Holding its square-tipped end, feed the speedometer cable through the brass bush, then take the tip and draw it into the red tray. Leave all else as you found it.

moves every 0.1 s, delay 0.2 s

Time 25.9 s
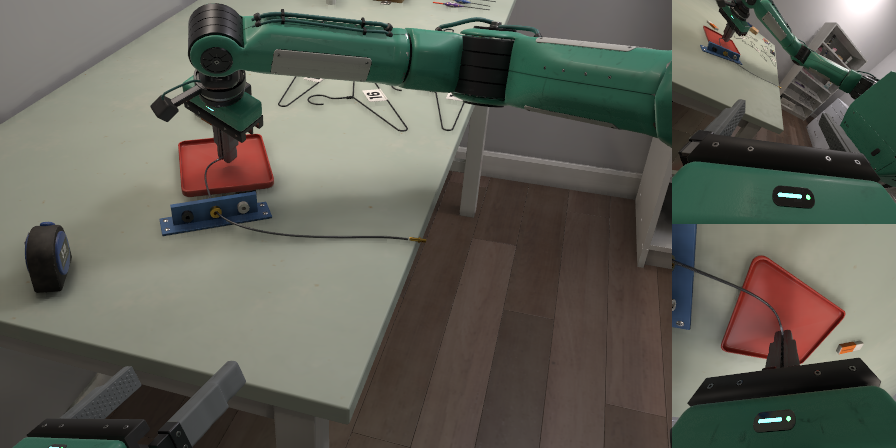C534 R461633495498596529427478565001e554592486 L472606354546509588581456462110e504639244

R502501514496530504500
R501500512496530505500
R501500511495530505500
R501500510495530505500
R502500507496530505500
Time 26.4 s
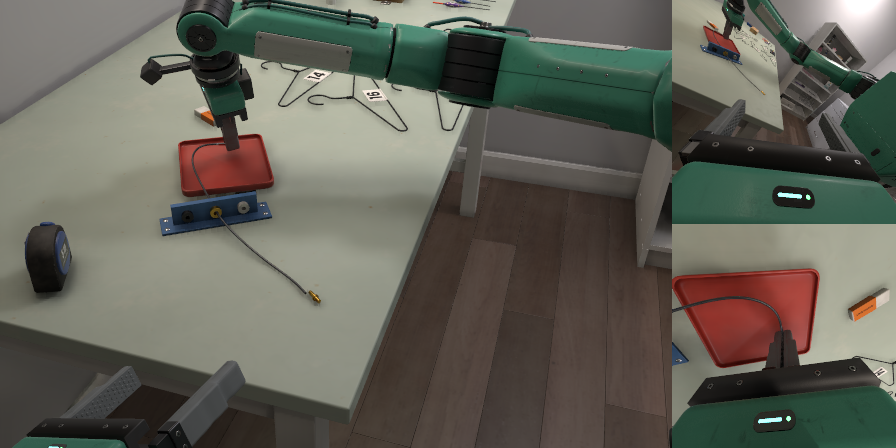C534 R461634503505598519476482595001e550593483 L472606354546509588581456462110e504639244

R504500504497529505500
R505500501498530506500
R505501499498530506500
R506502495499530506500e508507504
R506502492500530506500
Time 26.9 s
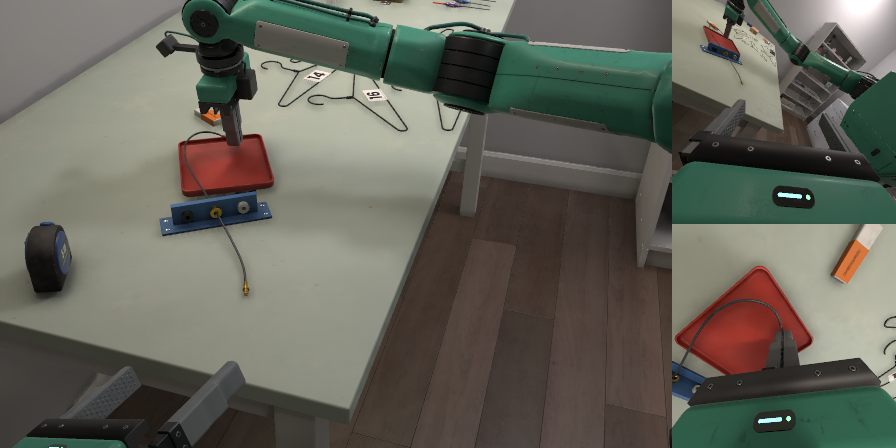C534 R462635506504599510532490594001e551596483 L472606354546509588581456462110e504639244

R507503487500530506500
R507503484500529505500
R506502486500523504500
R504501490501515503500
R503500495500508501500
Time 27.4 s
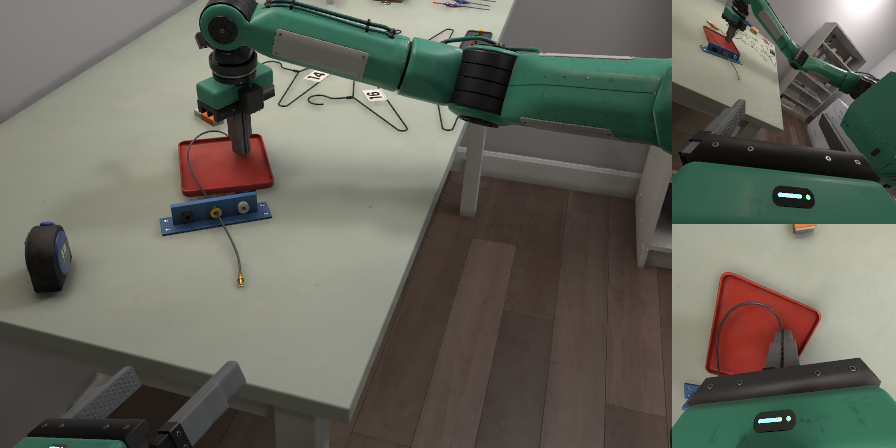C534 R465636500498600509576495564001e557602485 L472606354546509588581456462110e504639244

hold
hold
hold
R501499500500500500515
hold
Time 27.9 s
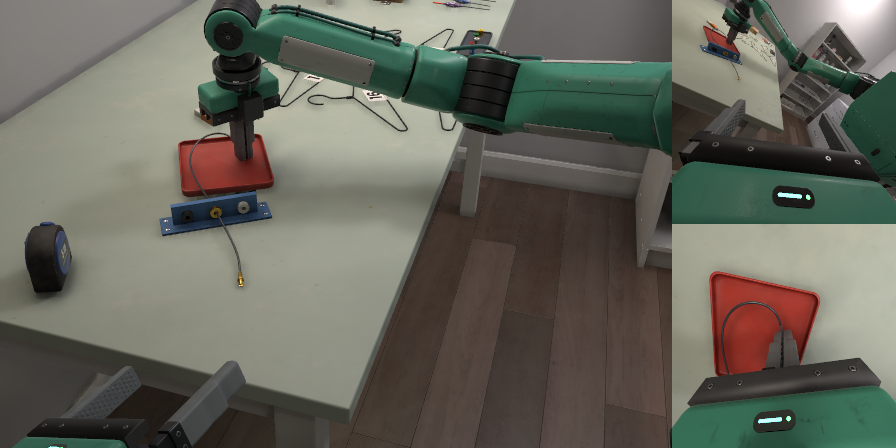C534 R466637499498600509583497556001e558603485 L472606354546509588581456462110e504639244

hold
hold
R501496499501500501500
R500492499501500502500
R501486499502500503511
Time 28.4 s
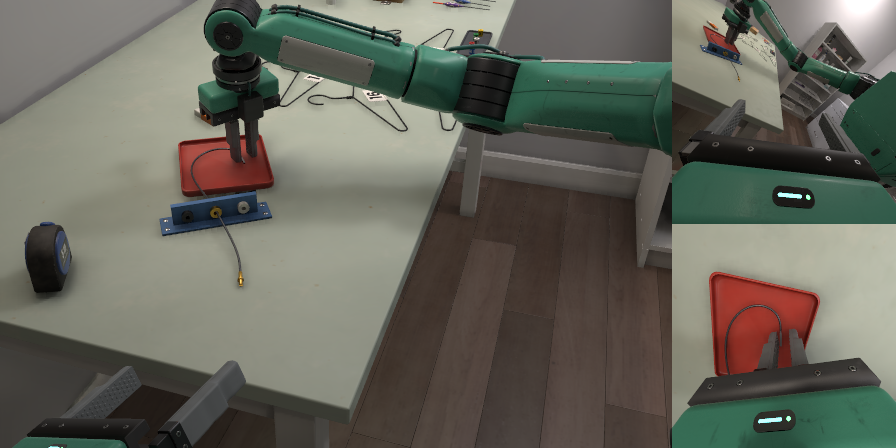C534 R466636499498600509583497556016e558603485 L472606354546509588581456462110e504639244

R503478499503500505500
R507470496505500508516
R511465493507500512500
R515462491509500514509
R516461490509500514500e525495514
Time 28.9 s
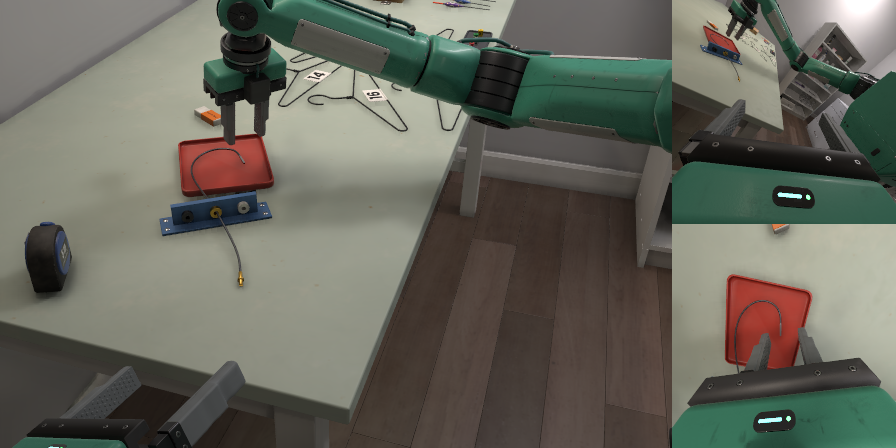C534 R469622497482597519583504556049e564602489 L472606354546509588581456462110e504639244

R514465491508500512500
R510474494506500509500
R506486496503500505500
R503494498
hold
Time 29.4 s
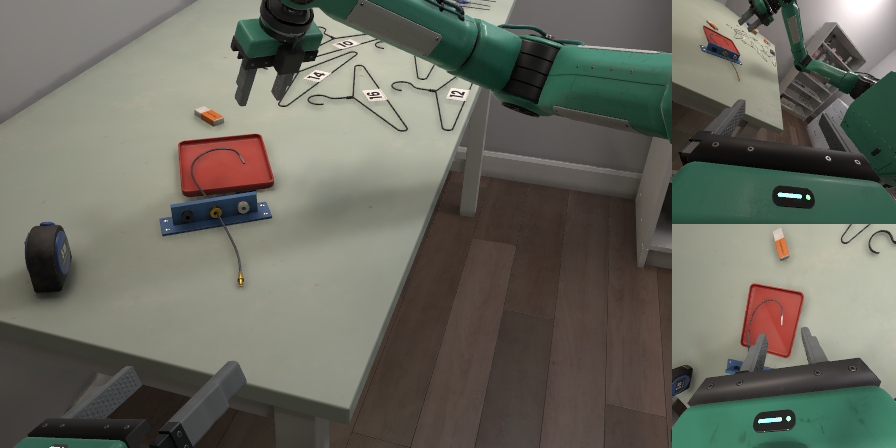C534 R474609493467590529581512557050e574600495 L472606354546509588581456462110e504639244

hold
hold
hold
hold
hold
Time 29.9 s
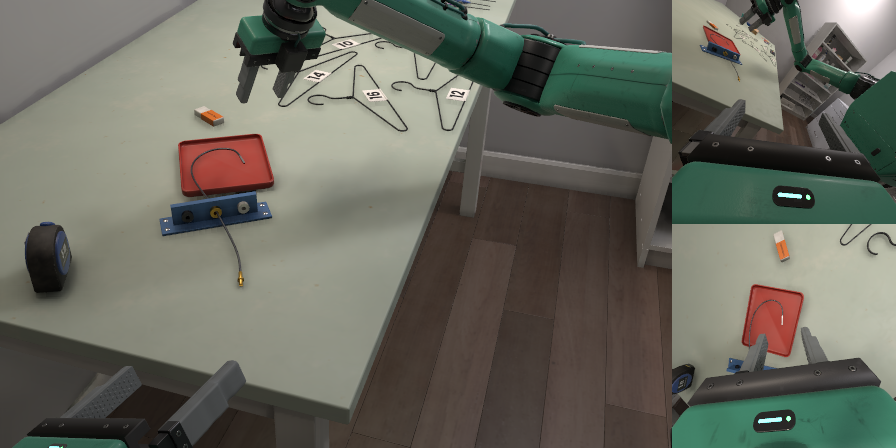C534 R474609493467590529581512557050e574600495 L472606354546509588581456462110e504639244

hold
hold
hold
hold
hold
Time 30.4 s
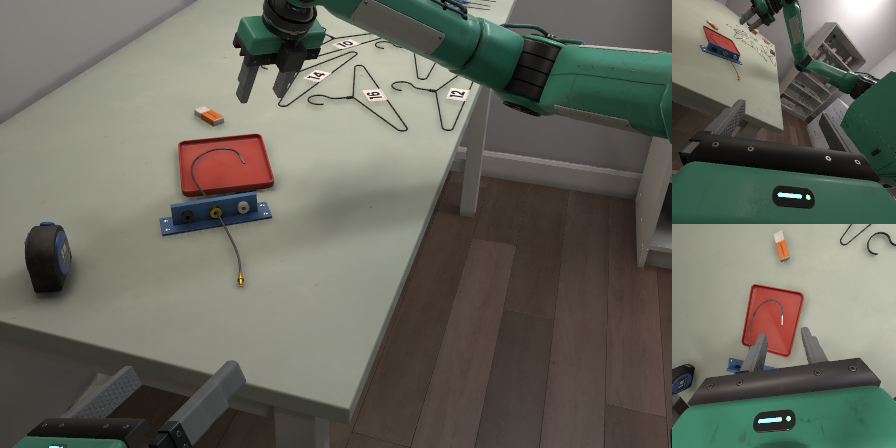C534 R474609493467590529582512557050e574600495 L472606354546509588581456462110e504639244

done
